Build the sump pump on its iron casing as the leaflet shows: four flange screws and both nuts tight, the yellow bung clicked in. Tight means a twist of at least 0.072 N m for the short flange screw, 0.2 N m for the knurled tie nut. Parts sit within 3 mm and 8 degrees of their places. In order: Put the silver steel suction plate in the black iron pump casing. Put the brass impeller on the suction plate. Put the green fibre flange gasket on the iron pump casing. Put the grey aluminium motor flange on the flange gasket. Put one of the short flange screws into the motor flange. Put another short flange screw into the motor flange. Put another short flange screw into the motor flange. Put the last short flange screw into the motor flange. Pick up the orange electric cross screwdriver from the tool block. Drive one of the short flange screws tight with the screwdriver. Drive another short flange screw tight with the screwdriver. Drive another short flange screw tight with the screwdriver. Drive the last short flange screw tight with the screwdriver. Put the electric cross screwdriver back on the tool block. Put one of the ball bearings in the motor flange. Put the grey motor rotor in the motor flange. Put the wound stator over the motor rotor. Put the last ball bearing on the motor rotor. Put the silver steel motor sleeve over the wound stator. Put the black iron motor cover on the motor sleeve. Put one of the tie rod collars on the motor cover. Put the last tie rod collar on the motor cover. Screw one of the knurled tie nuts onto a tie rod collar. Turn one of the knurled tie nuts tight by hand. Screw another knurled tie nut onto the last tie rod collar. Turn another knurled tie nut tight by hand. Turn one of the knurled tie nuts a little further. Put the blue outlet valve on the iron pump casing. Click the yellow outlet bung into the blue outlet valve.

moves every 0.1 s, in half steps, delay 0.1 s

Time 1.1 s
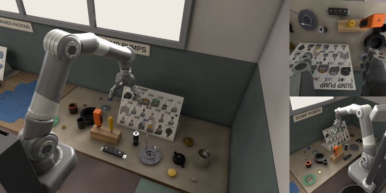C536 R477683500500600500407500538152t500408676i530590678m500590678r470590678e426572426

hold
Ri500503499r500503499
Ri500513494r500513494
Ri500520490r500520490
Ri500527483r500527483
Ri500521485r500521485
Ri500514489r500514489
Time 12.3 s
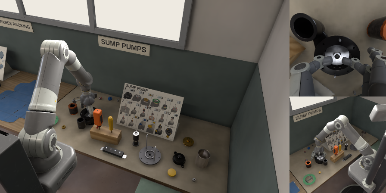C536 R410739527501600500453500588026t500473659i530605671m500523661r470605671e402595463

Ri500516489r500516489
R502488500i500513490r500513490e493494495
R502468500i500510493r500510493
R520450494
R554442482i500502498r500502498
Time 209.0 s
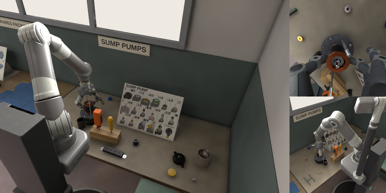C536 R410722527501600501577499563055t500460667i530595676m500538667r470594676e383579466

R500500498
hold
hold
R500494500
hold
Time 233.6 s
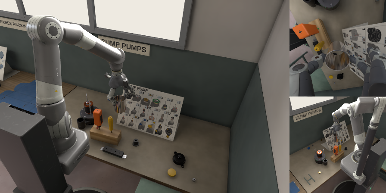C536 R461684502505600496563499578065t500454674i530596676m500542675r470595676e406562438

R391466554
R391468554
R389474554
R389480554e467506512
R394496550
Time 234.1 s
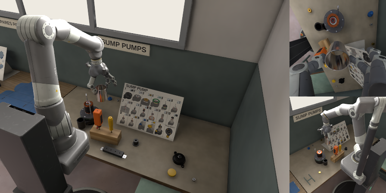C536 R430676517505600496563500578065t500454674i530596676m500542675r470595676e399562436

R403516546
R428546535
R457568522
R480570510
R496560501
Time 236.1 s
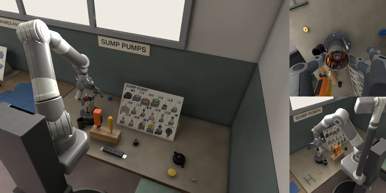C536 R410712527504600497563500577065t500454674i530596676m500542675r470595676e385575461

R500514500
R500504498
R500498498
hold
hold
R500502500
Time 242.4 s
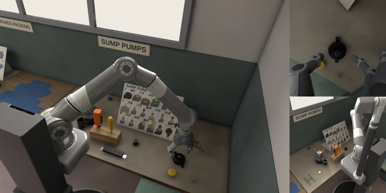C536 R560737441502600501595497530085t500444676i530625657m500553678r470624657e480609454

R500548500
R500550500
R500540502
R500526502
R500512500
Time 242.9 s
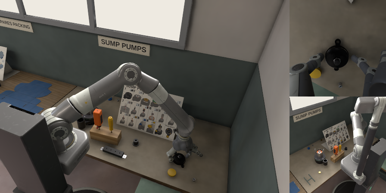C536 R560749442502600501595498530085t500444676i530625657m500553678r470624657e484616455

hold
hold
Rt500505500m500495500
hold
Rm500495500
R500502500t500505500m500495498
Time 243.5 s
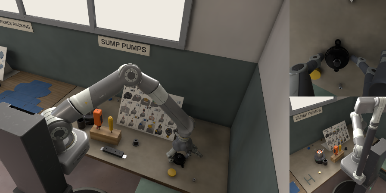C536 R560749442502600501595498530081t500445676i530625657m500549678r470624657e484616455

Rm500495496
Rt500501500m500494493
Rt500502500m500496501r500500501
Rt500507500i500495504m500491502r500497503
Rt500506500i500493506m500494503r500494505
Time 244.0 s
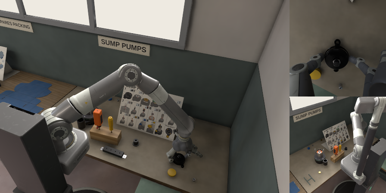C536 R560749442502600501595498530073t500446676i530624658m500543676r470624657e484616455

Rt500507500i500493506m500493499r500493506
Ri500493506m500493498r500492506
Rt500508499i500493505m500492498r500492506
Rt500509499m500491498r500493505
Rt500510499i500496502m500490498r500493504
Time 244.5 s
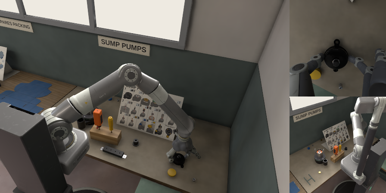C536 R560749441502600501595498530071t500447676i530612667m500541676r470613666e484616455

Rt500511499i500495503m500489497r500494504
Rt500512499i500494504m500488497r500495503
Rt500513499i500494504m500486496r500495503
R502502500i500494503m500485496r500495503
Rt500514499i500495503m500484496r500495503
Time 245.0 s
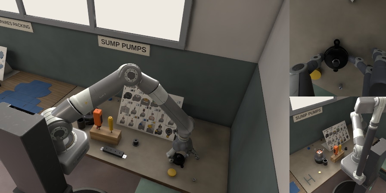C536 R560749441502600501595498530070t500447676i530604672m500541675r470604672e484616455

Rt500515499i500495502m500483496r500495502
Rt500516498i500495502m500482495r500495502
Rt500517498i500495502r500496502
hold
Ri500497502r500497502
R500494502
R493482507
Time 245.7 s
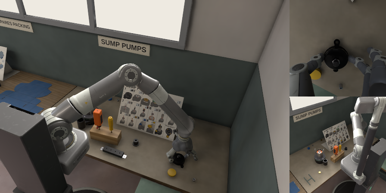C536 R560749442502600501595498530069t500448675i530596676m500541675r470596676e484616455

R474466517
R444452534
R423446548
R411446556498500500500
R407448559e417438539
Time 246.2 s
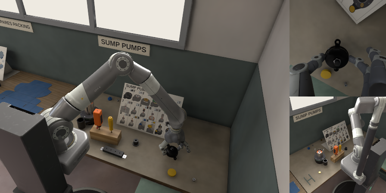C536 R544737452503600501595497530068t500450675i530595676m500541674r470595676e470600460

R404450563
R404452563
R404452561
R404454561
R404454563500498502500
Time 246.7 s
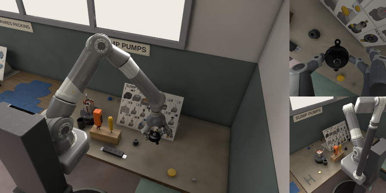C536 R517724468504600501595496530068t500450675i530595676m500541674r470595676e445584465

R404454563
R404454561500496502500
R404456561e414468489
R404456561500498502500
R402456562500498502500
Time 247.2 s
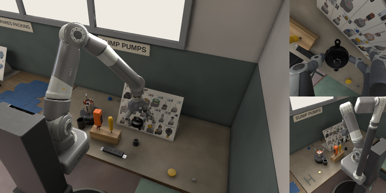C536 R490712485504600501595496532068t500450675i530595676m500541674r470595676e421574462

R400456560500496502500
R401458558
R401462558500496502500
R399464557
R399466557500496500500
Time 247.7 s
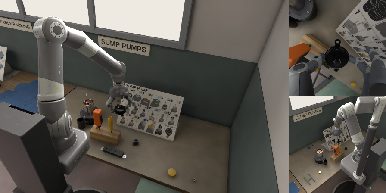C536 R462701502503600501594497535068t500450675i530595676m500541674r470595676e404567451

R397468555e456492475
R395470555500496502500e459496480
R394476552
R392482552502498502500
R394486550502496500500
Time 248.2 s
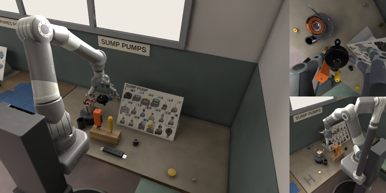C536 R432694517503600501593496538068t500450675i530595676m500541674r470595676e393566445

R399492547
R412502542500498502500
R433514532500498502500
R457522520
R482524509
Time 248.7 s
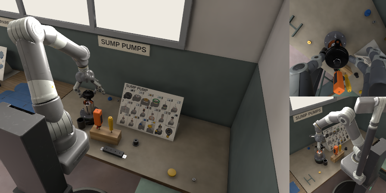C536 R411696527504600501592496540068t500450675i530595676m500541674r470595676e384569449

R496518501
R502508500
hold
R500498498
hold
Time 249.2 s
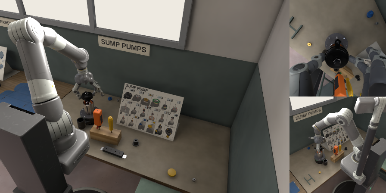C536 R410699527503600501592497540068t500450675i530595676m500541674r470595676e383570451

hold
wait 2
R500496500500500498500
R502498500501498496500
R502502500
R500506500
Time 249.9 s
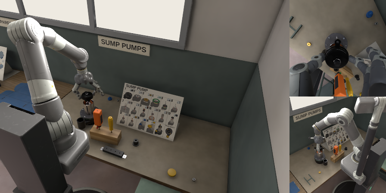C536 R410699527505600502591495541068t500450675i530595676m500541674r470595676e383570451

R500506500e489506504
R500508500e489506504
R500508500e497504505
R500508500
R500508500
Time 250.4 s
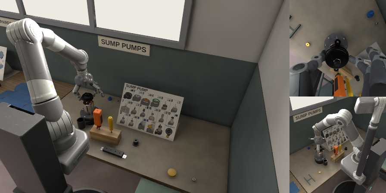C536 R410702527505600502591495541068t500450675i530595676m500541674r470595676e381572453

R500510498
R500510498
R502508500
R500508500
R500508500
